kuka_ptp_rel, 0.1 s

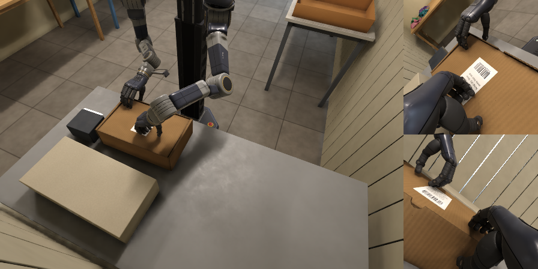R joints -28 -12 -16 114 120 50 -122, 437 -37 869, 60 2 -80, 80 2 60, 61, tips 15 9 125, 21 84 125, 4 85 125, -12 85 121, -28 87 109. L joints 23 63 -47 57 75 -100 -77, 552 138 901, 1 8 -100, 19 98 8, 40, tips 15 -19 124, 21 -74 125, 4 -75 126, -12 -75 122, -27 -77 109. Torso joints 552. Base. Camera 986 517 1642, -55 -21 -81, -40 92 4

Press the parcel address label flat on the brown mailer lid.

R: GRIP(45.5)
L: PTP_REL {A1 -0.48, A2 0.40, A3 0.10, A4 -1.05, A5 0.00, A6 0.21, A7 -0.43}
L: GRIP(42.1)
